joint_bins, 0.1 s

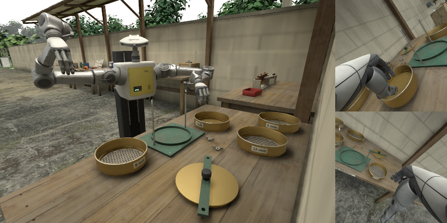R joints -7 91 60 117 100 -103 27, 397 -545 350, 0 0 -100, 100 0 0, 104, tips 9 -10 133, 25 112 135, 7 113 135, -11 113 131. L joints 60 70 -69 132 18 -48 75, 623 132 113, 39 -22 -89, -78 43 -45, 28, tips 15 -29 134, 25 -73 136, 6 -73 136, -11 -73 132. Torso joints 550. Base. Camera 1340 -701 424, -75 58 -32, 62 78 -2

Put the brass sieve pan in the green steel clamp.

128 128 128 128 128 128 128 255 128 128 128 128 128 128 128 128 128 128 128 128 126 127 128 127 126 129 128 70 128 128 128 128 128 128 128 128 128 128 128 128 128 128 128 128
